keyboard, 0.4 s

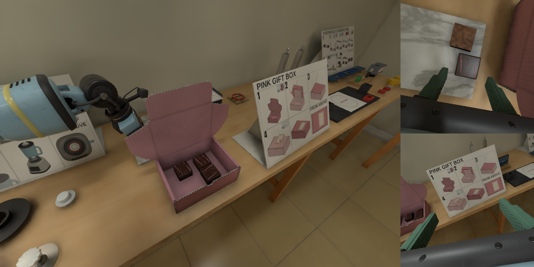R 448 143 144, -23 42 88, 97 0 26, 110. L -186 380 392, 31 93 18, 50 0 -87, 68. Base. Head 0 43. Camera 473, 0 68 73, 100 0 0

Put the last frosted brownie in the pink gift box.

L> d13 f43 w6
